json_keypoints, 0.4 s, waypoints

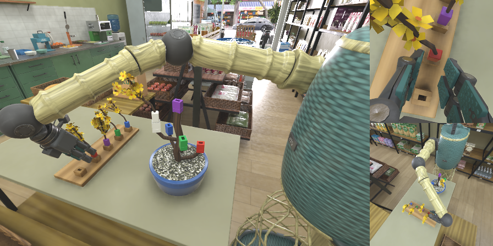R 864 80 948, -7 -49 -87, -100 8 4, 34. Base. Camera 396 451 1375, 21 -82 -53, -97 -25 0
{"arm": {"points": [873.0, 139.0, 1052.5, 891.0, 77.9, 947.3, 837.2, 82.0, 949.5]}, "base": [0.0, 0.0, 0.000]}

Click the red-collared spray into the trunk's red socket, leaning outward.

{"arm": {"points": [871.3, 125.1, 1028.2, 889.5, 64.1, 922.9, 835.6, 68.2, 925.1]}, "base": [0.1, 0.0, 0.000]}
